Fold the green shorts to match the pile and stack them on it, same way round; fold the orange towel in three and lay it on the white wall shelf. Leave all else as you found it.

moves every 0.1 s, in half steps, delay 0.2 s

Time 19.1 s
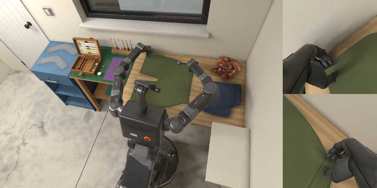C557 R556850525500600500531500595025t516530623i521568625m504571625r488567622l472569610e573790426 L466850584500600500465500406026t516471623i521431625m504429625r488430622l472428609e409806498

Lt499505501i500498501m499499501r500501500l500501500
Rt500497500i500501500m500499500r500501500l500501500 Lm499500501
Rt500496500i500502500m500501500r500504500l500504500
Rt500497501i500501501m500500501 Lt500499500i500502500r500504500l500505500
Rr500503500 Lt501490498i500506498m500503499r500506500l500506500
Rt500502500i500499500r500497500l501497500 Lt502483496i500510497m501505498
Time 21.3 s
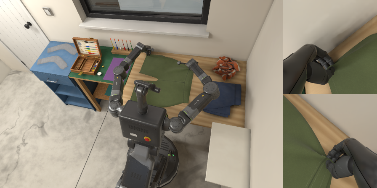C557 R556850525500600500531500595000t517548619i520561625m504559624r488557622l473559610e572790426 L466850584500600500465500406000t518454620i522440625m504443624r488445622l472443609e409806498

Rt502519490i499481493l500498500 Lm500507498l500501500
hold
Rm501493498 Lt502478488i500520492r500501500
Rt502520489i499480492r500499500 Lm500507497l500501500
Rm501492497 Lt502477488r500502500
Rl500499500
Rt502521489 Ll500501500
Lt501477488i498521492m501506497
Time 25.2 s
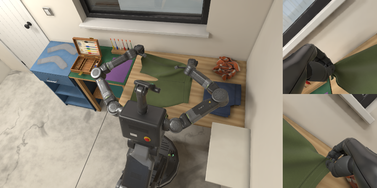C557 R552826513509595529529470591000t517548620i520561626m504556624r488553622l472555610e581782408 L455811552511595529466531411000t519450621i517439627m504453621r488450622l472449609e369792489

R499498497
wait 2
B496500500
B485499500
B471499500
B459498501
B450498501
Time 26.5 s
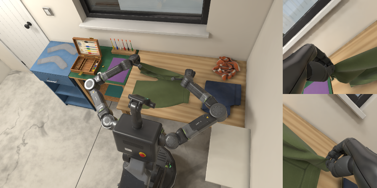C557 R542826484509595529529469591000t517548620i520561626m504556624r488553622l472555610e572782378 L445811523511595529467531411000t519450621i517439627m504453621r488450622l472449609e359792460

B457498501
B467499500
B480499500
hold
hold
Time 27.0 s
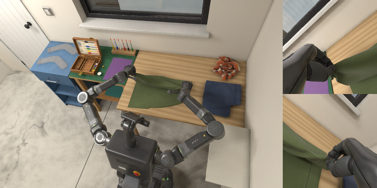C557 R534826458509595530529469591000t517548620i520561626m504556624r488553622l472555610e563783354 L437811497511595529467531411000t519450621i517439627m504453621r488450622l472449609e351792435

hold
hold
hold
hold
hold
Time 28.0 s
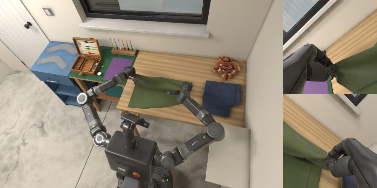C557 R533826457509595529529469591000t517548620i520561626m504556624r488553622l472555610e563783352 L436811496511595529467531411000t519450621i517439627m504453621r488450622l472449609e350792433

hold
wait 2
R500506496 L493508472
R499514493497500501500 L487520448497500501500
R498518490 L484526433
R498516490496500500500 L484524433496500500500
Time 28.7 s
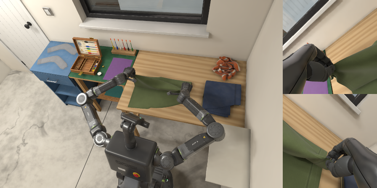C557 R533827457509595529529469591000t517548620i520561626m504556624r488553622l472555610e563783352 L436813493510595529467531411000t519450621i517439627m504453621r488450622l472449609e350792432

R500518491 L486524434
R500518491497500501500 L485526436496500500500e474506486
R500518491496500500500 L486532439495500502500e477506487
R500518491495500502500 L486538443494500504500e483508490
R499518493495500502500 L487542448494500504500e486510492
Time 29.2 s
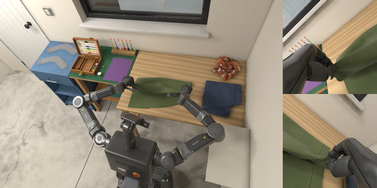C557 R533833455508596526529473592000t517548620i520561626m504556624r488553622l472555610e564785352 L432821475510596526467528410000t519450621i517439627m504453621r488450622l472449609e341795428

R501522494495500502500 L487544448492500503500
R501520494493500501500 L487542448492500503500
R499518493493500501500 L488540448492502503500
R499516493495500502500 L489538457
R501516494495500502500 L491534467495500502500
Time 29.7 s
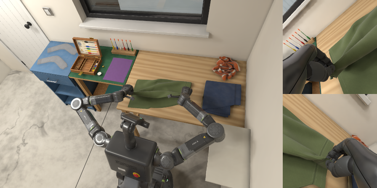C557 R533838453507598521529478593000t517548620i520561626m504556624r488553622l472555610e564786352 L429831463508598521466522409000t519450621i517439627m504453621r488450622l472449609e338798426

R501516494495500502500 L492532470492500503500
R500516496493500501500 L494530471492500503500
R500516496492500503500 L494530471492500503500
R500514496e497500505 L493528472
R498512495497500501500e497500505 L494522480497500503500
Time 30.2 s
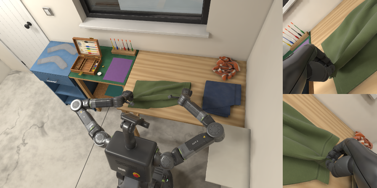C557 R533843452505599515530484594000t517548620i520561626m504556624r488553622l472555610e564787353 L427840455506599515465516408000t520450621i517439627m504453621r488450622l472449609e336801425

R497508497e497500505 L495516487
R499508497 L497514492
R499506497 L498512495
L498508495
hold
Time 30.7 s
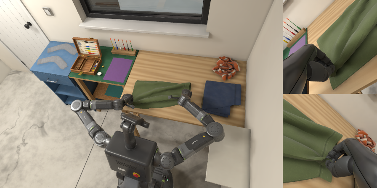C557 R533846452505599513530486594000t517548620i520561626m504556624r488553622l472555610e563788354 L426846451505599513465514407000t520450621i517439627m504453621r488450622l472449609e335803424

L499498497
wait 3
R499500497497500501500t502519490i500479492m500493497 L499498497498500499500t500481489i503524491m501500500l500499500
R499500497495500502500t500506498i501487496m500497499r499503500l500503500 L499500497496500500500t498493497i503519494m500496502r500497500l500496500
R499500497495500502500t499491503i501496499m500502501r500507500l500505500 L499500497495500502500t495511502i503505497m500489503r500493500l500490500
R499498497495500502500t498486504i500499499m500503501r500507500l500505499 L499500497494500504500t493513503i501505498m499491503r500493500l499493500
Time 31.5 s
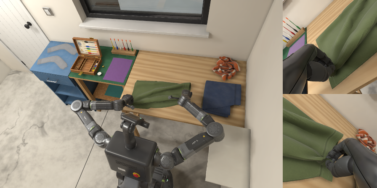C557 R533847451504599512530487595000t517548620i521561626m504556624r488553622l472555610e563788354 L426846450505599512465513407000t521450621i520439627m505453622r488450622l472449609e335804424

R498500495495500502500t498481503i499503499m500507500r500508500l500508500 L498500495494500504500t493520503i501498498m499486503r500492500l500490500
R498500495495500502500t499489502i500502500m500503500r500502500l500503500 L498500495495500502500t495513502i500498499m499494501l500497500
R498500495493500501500t500492500i500506500m500506500r500506500l500507500 L498498495495500502500t498511501i500493500m500493500r500491500l501493500
R498498495493500501500t500499500i500502500m500502500r500503500l500503500 L498498495495500502500t500502500i500497500m500499499r500495500l500497500
R498498495494500504500t500495500i500508500m500507500r500508500l500508500 L498498495495500502500t501504500i500492501m500494500r500492500l500492500e502490501
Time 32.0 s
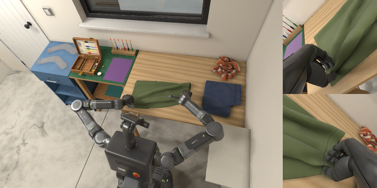C557 R533847450502600507530493595016t515530625i521561625m504562625r488562622l472563609e563788355 L425847450502600507465507407016t514470624i521440625m504438625r488440621l472437609e335803425

R499498493494500504500t500499500i500503500m500502500r500502500l500503500 L499500493495500502500t501500500i500497500m500498500r500497500l500497500
R499498493495500502500t500494500i500507500m500507500r500506500l500507500 L499498493493500501500t501506500i500493500m500493500r500493500l500493500
R497498492495500502500t500498500i500501500m500502500r500501500l500502500 L497500492492500503500t501502500i500499500m500498500r500499500l500498500
R495498487t500494500i500505500m500506500r500505500l500505500 L495498487t500506500i500495500m500494500r500495500l500495500
R493498481t500498500i500502500m500502500r500502500l500502500 L494498480t500502500i500498500m500498500r500498500l500498500
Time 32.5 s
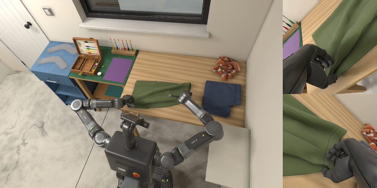C557 R532847449500600501530499595028t515525624i521569625m504569625r488569622l472572609e562787356 L425847448501600501465501406029t515475624i521431625m504431625r488430621l472429609e336802425

R493498477t500496500i500504500m500503500r500504500l500503500 L493496477t500504500i500496500m500497500r500496500l500496500
R494498475m500502500r500502500 L492496479i500498500
R493498477i500502500r500502500l500502500 L493498477i500498500m500498500r500498500
R493498477498500499500t500498500m500502500 L493500477t500502500m500498500l500499500
R491498476i500501500r500501500e502492490 L493498477t500501500i500499500r500499500
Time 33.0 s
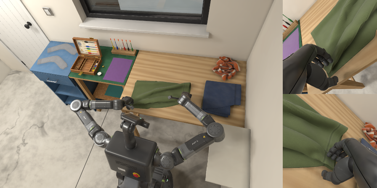C557 R531847444500600501530500595037t515521624i521573625m504573625r488574622l472575609e564787353 L423847444500600500465500406037t515479624i521427625m504427625r488426621l472424609e335802424

R491496476t500498500i500502500m500502500r500502500l500502500 L494494480t500502500i500498500m500498500r500498500l500498500
R493480481 L497480488
R496464485t500498500i500502500m500502500r500502500l500503500 L500466496t500503500i500498500m500498500r500498500l500497500
R495454487 L500456500
R495452487t500498500i500502500m500502500r500502500 L501452503i500498500m500498500r500498500
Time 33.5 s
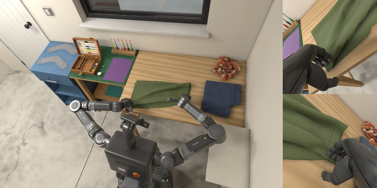C557 R529845439500600500530500595042t515518624i521575625m504575625r487576622l472578609e565786350 L422845440500600500465500406042t515481624i521424625m504425625r488424622l472422609e334801423

R495448487 L504448511
R492444488t501498500i500502500m500502500r500502500l501502500e496476489 L505444518t500502500i500498500m500498500r500498500l501498500e510472502
R492440488e493472490 L506440520
R492440488t500498500i500502500m500502500r500502500l500502500 L506440520i500498500m500498500r500498500l500498500
R492442488 L508440521
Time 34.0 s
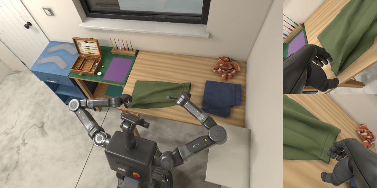C557 R528833437500600500530500595047t515516624i521578625m504578625r487578622l472581609e564781347 L423833442500600500465500406047t515484624i521422625m504422625r488422621l472419609e335796424

R492446488t500499500 L508444521
R495464491 L505464513
R497482497 L500484504
hold
L498498499
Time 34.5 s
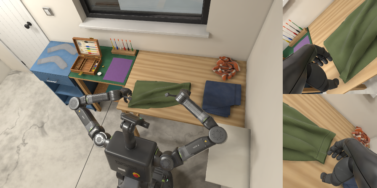C557 R526821434500600500530500595050t515515624i521579625m504580625r487580622l472582609e563776345 L424821447500600500465500406049t514485624i521421625m504420625r488420621l472418609e338791425

hold
hold
R478512523t500503500i500497500m500497500r500497500l500498500 L525512514t501497500i500503500m500503500r500503500l500502500
R457526551t500504500i500498500m500499500r500494500l500494500 L551524528t501495500i500502500m500501500r500506500l500506500
R447534568t501516498i500492499m500496499e461490579 L566534539t501484497i499508499m501504499
R447534568t500504500i500496500m500496500l500498500 L566534539t500496500i500504500m500504500l500502500
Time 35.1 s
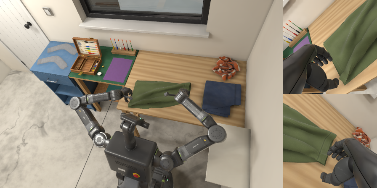C557 R522823439500600500530500595046t515517624i521577625m504578625r487577622l472579609e561776351 L429823450500600500465500406046t515483624i521422625m504422625r488423622l472421609e342791428

R447530564t500503500i500496500m500491500r500495500l500496500 L563532536t500497500i500505500m500509500r500505500l500504500
R446530561t499501501i500495501m500494501r500495500l500493500 L562530533t500501501i500505500m500506500r500505500l500507500e558504527
R445530563i500496500m500494500r500495500l500491500 L564530534t500498500i500504500m500506500r500505500l500509500
R447532562t500505500i500494500m500495500r500495500l500495500 L560532532t500495500i500506500m500504500r500505500l500505500
R456536552t500504500i500494500m500495500r500495500l501494500 L547536526t500497500m500504500r500505500l500506500
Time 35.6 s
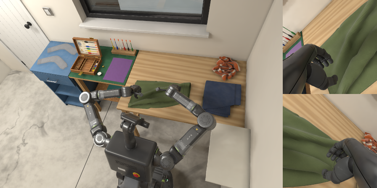C557 R510831454500600499530501595031t515524624i521571626m504570625r487570622l472572610e552776366 L444831459500600500465499406031t515476624i521430625m504430625r488430621l472428609e354793435

R468538540t500504500i500493500m500495500r500495500l501494500e467520544 L532538521t500495500i500506500m500506500r500505500l501506500
R475538530t500504500m500495500r500495500l500494500e471516535 L524538515t500495500r500505500l501506500
R477538527t500504500i500494500m500495500r500495500 L523538513t500497500i500504500m500504500r500505500l500504500
R484530515t500504500m500495500r500495500 L515530505t500497500i500504500m500504500r500505500
R491526500i500498500m500499500r500497500 L505524498t500497500i500504500m500504500r500503500
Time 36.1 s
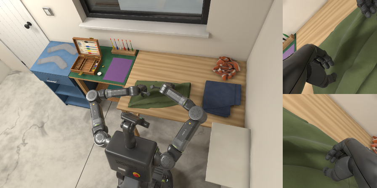C557 R500841466500600499530501595017t515530624i521562625m504562625r487563622l472562610e542780379 L454841466500600500465500406017t515469624i521437625m504437625r488437622l473438610e365797439

R496518494t501511497i500495498m500497499 L502520492
R496518489t500502500i500499500m500499500 L499516488t500496499i500502499m500501500r500504500l500503500
R493510477t500504499i500497500m500498500 L494510480t501488496i500507498m500503499r500505500l500505500
R489504462t500507498i499496499m500497499 L488504468t499500500i500499500m501500500r500501500l501501500e490496498
R486496454t499498501i500501500m501500500 L486498458t500495499i500502500m500502500r500502500l501502500
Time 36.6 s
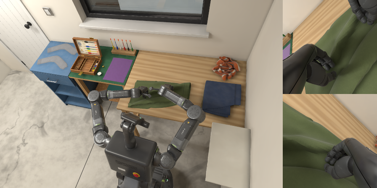C557 R498847466500600500530500595005t516538623i521557625m504558625r487559622l472561610e540783382 L455847465500600500465500406008t516465624i521442625m504441625r488443622l472441610e366800440

R484496453m500501500 L487496457t501491497i499505499m500503499r500502500l500502500
R484498453e508486486 L486496458t500503502i500499501m500499501r500497500l500497500
R486498454 L488498459
R486498454 L488498459
R486498454 L486498458m500499500
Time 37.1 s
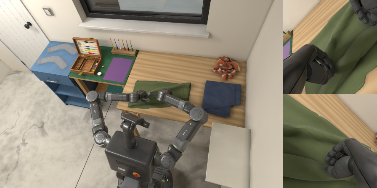C557 R494848454500600500530500595007t514536624i521558625m504558625r487559622l472561610e544780378 L451848454500600500465500406004t516462624i521443625m504442625r488443622l472440610e363800439

R486498454 L486498458i500499500
R486498454 L486498458
R484498453 L486498458e495494497
R484498453 L486498458e495492497
R484498453 L486498458
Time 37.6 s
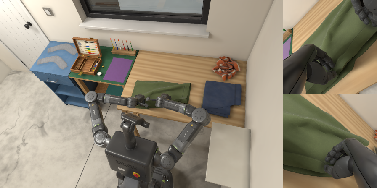C557 R491848444500600500530500595007t514536625i521558625m504558625r487559622l472561610e546779375 L448848445500600500465500406008t515464625i521442625m504441625r487441622l473439610e362800438

R487498452 L486500458
R486498454 L488500459
R487496457e499488493 L489496462
R492486465 L489484471
R500472476 L490472482
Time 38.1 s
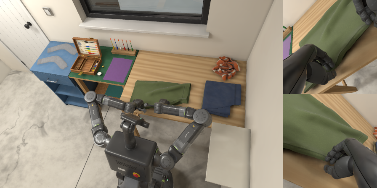C557 R488848433500600500530500595007t514536625i521558625m504558625r487559622l472561610e547778373 L445848435500600500465500406008t515464625i521442625m504441625r487441622l473439610e361799438

R503466484 L492466490
R507462485 L492462494
R521452492 L488452508
R539440500 L482440525e468470483
R550432505 L478432534
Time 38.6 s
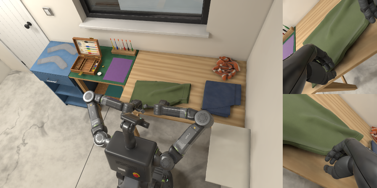C557 R488841428500600500530500595007t514536625i521558625m504558625r487559622l472561610e549773369 L443841432500600500465500406008t515464625i521442625m504441625r487441622l473439610e360795437

R550432505e523484451 L477432536
R552432506e519486454 L476432537
R548436505e517490459 L477436536
R530458501 L486456522
R512482499
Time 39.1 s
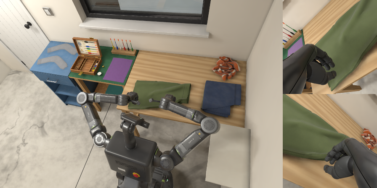C557 R502823429500600500530500595007t514536625i521558625m504558625r487559622l472561610e555769355 L436823442500600500465500406008t515464625i521442625m504441625r487441622l473439610e350788432

hold
hold
hold
R499492497e503506503 L500492496
R497478497503500499500e507514508 L500478496503500499500e505506503
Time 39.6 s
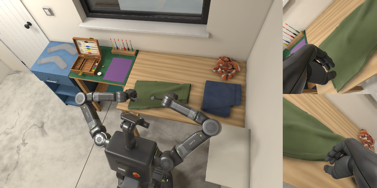C557 R503821430500600500530500595007t514536625i521558625m504558625r487559622l472561610e556769354 L436821443500600500465500406008t515464625i521442625m504441625r487441622l473439610e350788431

R498462495e509514509 L500462496e508504502
R498448495e506504507 L498450495e508492497
R500440496e499498506 L498442495e510480493
R499438497e497494507 L498438499e510476493
R500450500e496488505 L500448500e508476493
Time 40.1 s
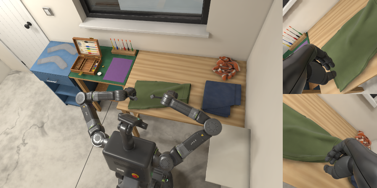C557 R503812429501600501530499595007t514536625i521558625m504558625r487559622l472561610e557771355 L436812442501600501465501406008t515464625i521442625m504441625r487441622l473439610e351787431

R500460500e495484502 L500458500e504476491
R500456500e494482499 L500458500e505474489
R498454499e493482501 L500454500e505472489
R501456498e493484501 L501454498e507474490
R500456500e492488503 L501454498e509476491
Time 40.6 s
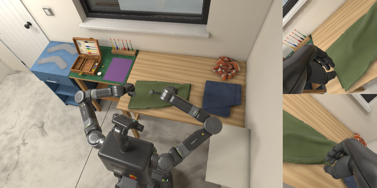C557 R503799429500600501530499595007t514536625i521558625m504558625r487559622l472561610e555766355 L436799442500600501465501406008t515464625i521442625m504441625r487441622l473439610e353779428

R500460500e490494507 L500460500e509482491
R500472500e490502507 L499472502e506490492
R502486501499500502500e492518507 L502486501498500499500e511506496
R500498500e494520508 L500496500e512512499
R500500500e498510504 L500500500
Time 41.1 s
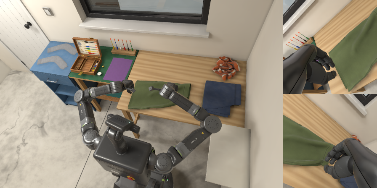C557 R503791429500600501530499595007t514536625i521558625m504558625r487559622l472561610e554765356 L436791443500600501465501406008t515464625i521442625m504441625r487441622l473439610e355775427

Re499502502
hold
hold
B500501499
B499505493
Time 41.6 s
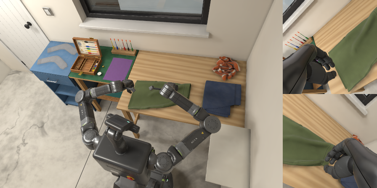C557 R503791430500600500530500595007t514536625i521558625m504558625r487559622l472561610e553767357 L436791443501600500465500406008t515464625i521442625m504441625r487441622l473439610e356777427

B498513482
B497522470
L492498498500500500500 B497529460
L491498500 B496536452
B496542444
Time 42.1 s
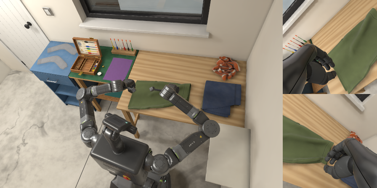C557 R504791425500600500538500593007t514536625i521558625m504558625r487559622l472561610e547767349 L438791444500600500457500410008t515464625i521442625m504441625r487441622l473439610e356777435

B495547435
R498498499 B495551430
B495554426
B496556424
B496556423
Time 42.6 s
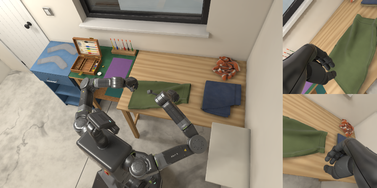C557 R503791414500600500557500582007t514536625i521558625m504558625r487559622l472561610e531767332 L442791447500600500438500421008t515464625i521442625m504441625r487441622l473439610e360777453

R499498502498500499500 B496555424
B496554425
B496551430
R499498497 B495547435
B496542442
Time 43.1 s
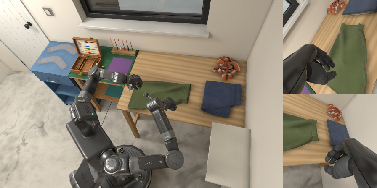C557 R497791400500600500578500562007t514536625i521558625m504558625r487559622l472561610e501767314 L449791449500600500418500442008t515464625i521442625m504441625r487441622l473439610e373777478

B496537450
B497529461
B497521471
B498513481
B499506491
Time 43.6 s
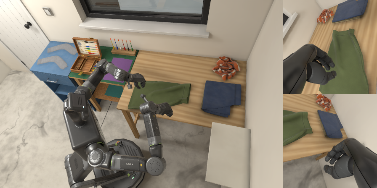C557 R492791393500600499589500546007t514536625i521558625m504558625r487559622l472561610e477767306 L454791450500600500409500459008t515464625i521442625m504441625r487441622l473439610e386777494

hold
hold
hold
hold
R492508514500502500500t501498500i500502500m500502500r500502500l500501500 L504508511500504500500t500502500i500499500m500499500r500498500l500499500
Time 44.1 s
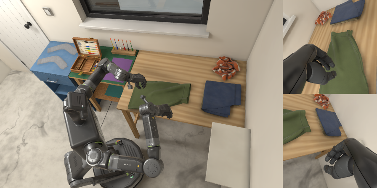C557 R491791391500600500590500544007t514536625i521558625m504558625r487559622l472561610e473767305 L455791449500600500408500462008t515464625i521442625m504441625r487441622l473439610e388776496

R487520527500506500500t501497500i500503500l500502500 L514520522500510500500i500498500m500498500l500498500
R484530539500510500500t500496500i500504500m500504500r500504500l500504500 L523530532500514500500t500504500i500496500m500496500r500496500l500496500
R484534545500510500500t500498500i500502500m500502500r500502500l500502500 L525534538501518498500t500502500i500498500m500498500r500499500l500498500
R481538551500510500500t500495500i500505500m500505500r500505500l500505500 L527538541501520498500t500505500i500495500m500495500r500495500l500495500
R478540552500512500500t500498500i500502500m500502500r500502500l500502500 L528540544501520498500t500502500i500498500m500499500r500498500l500498500
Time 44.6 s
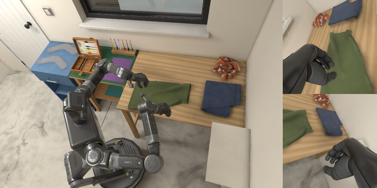C557 R489795397500600500592500539014t515532625i521561625m504561625r487562622l472564610e473768310 L458795454500600500405500468013t515467625i521439625m504439625r487438622l473436610e385779498

R477544555501514498500t500493500i500507500m500506500r500506500l500506500 L531542547500522500500t500507500i500493500m500494500r500493500l500494500
R477546560501514498500t500498500i500502500m500502500r500502500l501502500 L533546548500522500500t500502500i500499500m500499500r500499500l500499500
R475548563500514500500t500493500i500507500m500507500r500507500l501506500e496516571 L537548550501524498500t500506500i500494500m500493500r500494500l500494500
R475550563500514500500t500498500i500501500m500502500r500502500l500502500 L538548552501524498500t500501500i500499500m500498500r500499500l500499500
R476550562500514500500t500493500i500506500m500507500r500506500l500506500 L538548552501524498500t500506500i500494500m500493500r500493500l500493500
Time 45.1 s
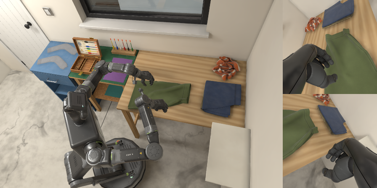C557 R484807412500600500596500529025t515527625i521567625m504567625r487567622l472570610e474773326 L466807466500600500401500487024t515473625i521434625m504434625r487433622l472431610e378785500

R476550562501514498500t500498500i500501500m500501500r500501500l500502500 L536550552501524498500t500501500i500499500m500499500r500499500l500499499
R476548562501514498500t500493500i500507500m500506500r500506500l500507500 L536548547501524498500t500506500i500494500m500494500r500494500l500494499
R477548560500514500500t500498500i500502500m500501500r500502500l500502500 L536546547500524500500t500501500i500499500m500499500r500499500l500499500
R478544558502514501500t500493500i500507500m500507500r500507500l500506499 L534544546500524500500t500507500i500494500m500494500r500494500l500494500
R479542554503514499500t500499500i500501500m500502500r500501500l500501499e473516564 L532542545501522498500t500502500i500499500m500499500r500499500l500499500
